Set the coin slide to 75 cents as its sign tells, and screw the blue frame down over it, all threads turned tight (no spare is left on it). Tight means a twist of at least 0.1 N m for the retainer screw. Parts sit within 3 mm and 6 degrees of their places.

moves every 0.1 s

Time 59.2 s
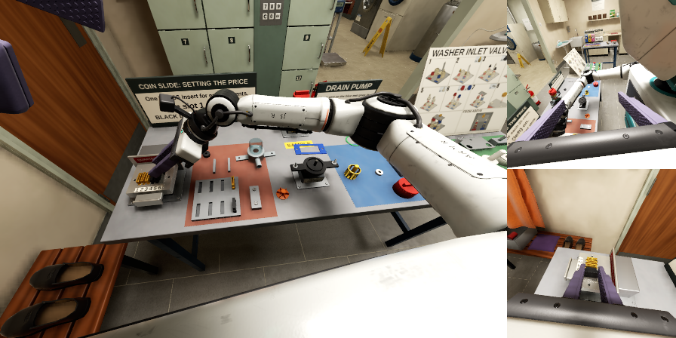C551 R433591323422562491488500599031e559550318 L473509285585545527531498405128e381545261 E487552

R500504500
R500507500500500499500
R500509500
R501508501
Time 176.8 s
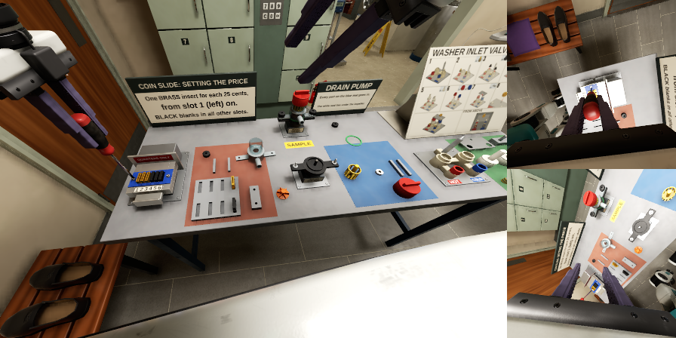C551 R518529330457580542533557425054e611514296 L415564322500600500488500599028e386498252 E487552

L500499500500444500500
L499501499500465500500
L500502499
L500505500500498500500
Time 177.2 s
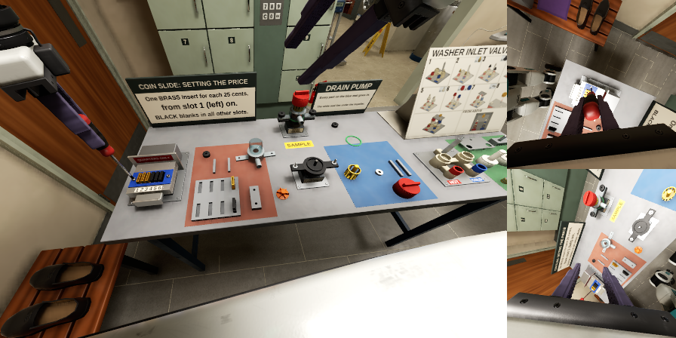C551 R518529330457580542533557425054e611514296 L414564322500600500439500579028e387496252 E487552

L500506500
L500506501
hold
hold
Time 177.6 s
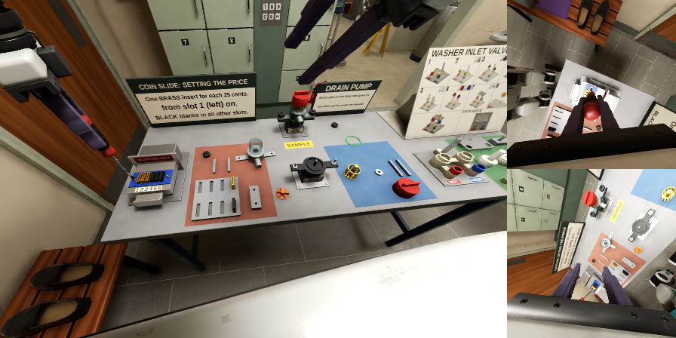C551 R518529331457580542533557425054e611514296 L414565322499600500439500579028e387496252 E487552

hold
L499505500500518499500
L499506501500537499500e496506500
L500506501500544500500
